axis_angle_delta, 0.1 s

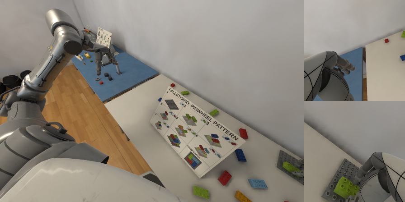R 506 -608 32, 1 0 -100, 91 -41 1, 13, tips 15 30 134, 17 71 136, 7 48 68, -11 47 60. L 494 458 366, 0 0 -100, -100 0 0, 104, tips 9 10 133, 25 -112 135, 7 -113 135, -11 -113 131. Base. Camera 125 31 663, 61 27 -75, 40 -91 0

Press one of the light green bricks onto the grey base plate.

right position: 0.0 -0.3 -0.1; gripper: 0.0; thumb: 0.6 3.8 -1.6; index: 0.6 -3.8 -1.9; middle: 0.0 0.0 0.0; ring: 0.0 0.0 0.0
left position: 0.0 0.0 0.0
base: 0.0 0.0 0.0
